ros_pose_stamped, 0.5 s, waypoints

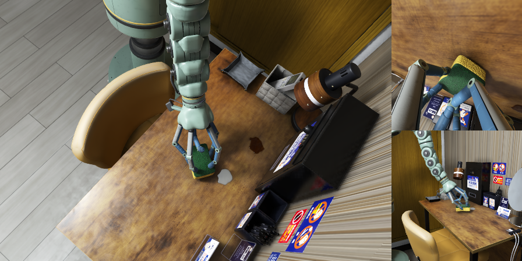R 541 -360 40, 48 -34 -81, 75 63 18, 52, tips 0 -28 193, -37 12 116, 19 26 193, -22 30 191, -35 -12 191. Camera 600 -597 862, -14 34 -93, 78 61 11
pose: {position: {x: 0.5409, y: -0.3596, z: 0.0397}, orientation: {x: 0.427, y: 0.851, z: -0.045, w: 0.302}}
gripper: {position: 0.0519}
thumb: {thumb_x: 0.0000, thumb_y: -0.0280, thumb_z: 0.1929}
index: {index_x: -0.0373, index_y: 0.0121, index_z: 0.1164}
middle: {middle_x: 0.0187, middle_y: 0.0257, middle_z: 0.1934}
ring: {ring_x: -0.0216, ring_y: 0.0297, ring_z: 0.1915}
little: {little_x: -0.0355, little_y: -0.0115, little_z: 0.1914}

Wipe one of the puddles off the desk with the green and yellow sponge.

pose: {position: {x: 0.6092, y: -0.3216, z: 0.0224}, orientation: {x: 0.378, y: 0.871, z: -0.031, w: 0.313}}
gripper: {position: 0.0360}
thumb: {thumb_x: 0.0000, thumb_y: -0.0239, thumb_z: 0.1916}
index: {index_x: -0.0373, index_y: 0.0125, index_z: 0.1169}
middle: {middle_x: 0.0133, middle_y: 0.0194, middle_z: 0.1917}
ring: {ring_x: -0.0215, ring_y: 0.0293, ring_z: 0.1914}
little: {little_x: -0.0353, little_y: -0.0110, little_z: 0.1914}
